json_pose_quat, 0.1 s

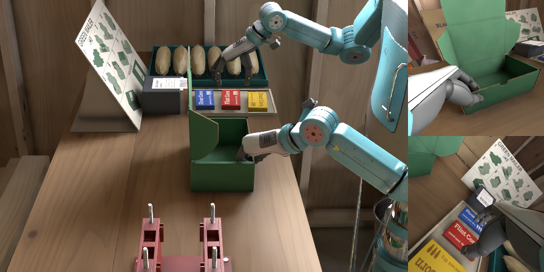R 469 -352 78, 2 -2 -100, 100 1 2, 66, tips 15 6 124, 21 87 125, 4 88 125. L 442 69 63, 9 -54 -84, -100 -5 -7, 0, tips 15 -42 124, 22 -54 125, 4 -54 125. Base. Camera 565 1239 772, -1 -88 -48, -100 1 0
{"right": {"position": [0.469, -0.352, 0.078], "rotation": [0.013, 0.702, 0.712, 0.000], "gripper": 0.066, "thumb": [0.015, 0.006, 0.124], "index": [0.021, 0.087, 0.125], "middle": [0.004, 0.088, 0.125]}, "left": {"position": [0.442, 0.069, 0.063], "rotation": [0.169, 0.687, -0.668, 0.228], "gripper": 0.000, "thumb": [0.015, -0.042, 0.124], "index": [0.022, -0.054, 0.125], "middle": [0.004, -0.054, 0.125]}, "base": [0.000, 0.000, 0.000]}

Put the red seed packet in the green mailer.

{"right": {"position": [0.469, -0.360, 0.075], "rotation": [0.000, 0.718, 0.696, 0.000], "gripper": 0.069, "thumb": [0.015, 0.005, 0.124], "index": [0.021, 0.088, 0.125]}, "left": {"rotation": [0.170, 0.688, -0.668, 0.229], "thumb": [0.018, -0.067, 0.112], "index": [0.020, -0.038, 0.117], "middle": [0.005, -0.044, 0.120]}}
